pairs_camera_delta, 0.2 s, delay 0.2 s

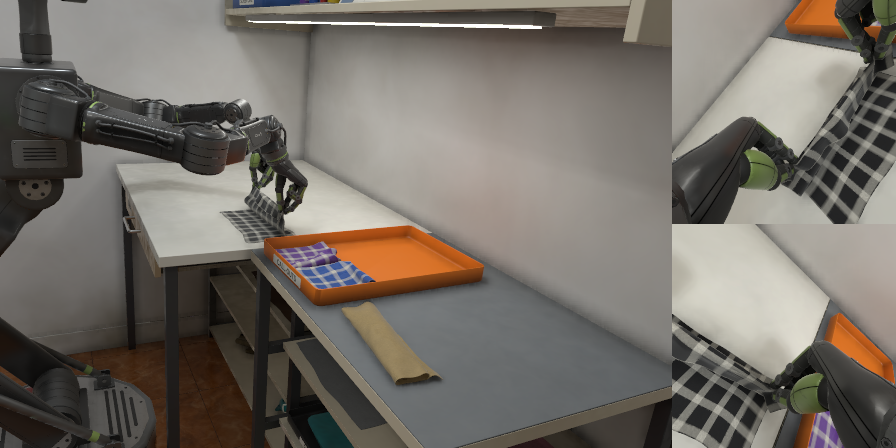R -137 -42 1536, -23 95 21, 86 10 50, 0, tips 15 39 125, 25 48 125, 3 47 125, -10 43 56, -22 42 51. L -234 -117 1723, -25 94 22, -96 -22 -15, 0, tips 15 -42 124, 26 -49 125, 4 -50 126, -11 -43 56, -22 -42 51. Base. Camera 1318, 7 -95 -30

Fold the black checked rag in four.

R: position x=+45 y=-22 z=+12 rotation rx=+3.9 ry=+2.5 rz=-8.4 thumb thumb_x=+2 thumb_y=+24 thumb_z=-9 index index_x=-4 index_y=-9 index_z=-4 middle middle_x=+2 middle_y=-10 middle_z=-6 ring ring_x=+0 ring_y=+0 ring_z=+0 little little_x=+0 little_y=+0 little_z=+0 | L: position x=+44 y=-24 z=+15 rotation rx=+4.0 ry=+2.7 rz=-7.9 grip=+1 thumb thumb_x=+2 thumb_y=-20 thumb_z=-8 index index_x=-6 index_y=+11 index_z=-4 middle middle_x=+1 middle_y=+10 middle_z=-6 ring ring_x=+0 ring_y=+0 ring_z=+0 little little_x=+0 little_y=+0 little_z=+0 | base forward=+0 left=+0 turn_left=+0.0
